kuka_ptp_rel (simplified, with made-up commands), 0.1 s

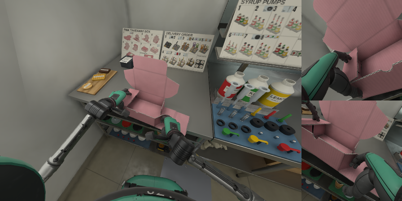R joints 12 33 -56 131 -18 -74 77, 372 -9 28, 25 27 -93, 97 -12 22, 59, tips 15 9 124, 23 82 125, 6 84 125, -10 41 66, -21 39 60. L joints -1 32 -10 127 10 -54 22, 486 210 68, 38 -2 -93, -92 15 -38, 93, tips 14 1 125, 24 -108 123, 6 -106 123, -10 -42 59, -21 -40 53. Torso joints 274. Base. Head 7 42. Camera 115 16 509, 68 9 -73, 12 -99 -1

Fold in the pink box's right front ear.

R: PTP_REL {A1 2.38, A2 -0.10, A3 1.65, A4 -0.88, A5 7.40, A6 -0.13, A7 -3.58}
R: GRIP(59.9)
R: SET_index({index_x 0.7, index_y 1.2, index_z 0.0})
L: GRIP(77.4)
